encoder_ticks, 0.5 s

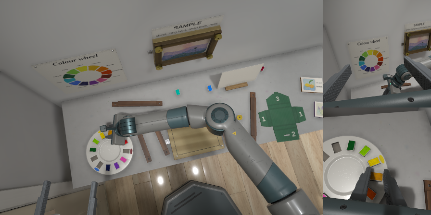R joints 79 5 -97 69 -104 50 14, 738 142 851, 29 40 -87, 81 -58 0, 30. L joints 151 -8 136 139 111 94 -147, 565 266 1270, 81 -55 -21, -55 -83 6, 128. Torso joints 717. Base. Camera 465 19 2000, 20 -13 -97, -54 -84 0
2950,2110,945,2836,860,2613,2207,30,3761,1960,3591,3632,3311,3123,378,128,717,0,0,2048

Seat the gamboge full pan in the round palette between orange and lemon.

2947,2113,946,2836,864,2610,2194,25,3761,1960,3591,3632,3311,3123,377,128,717,0,0,2048
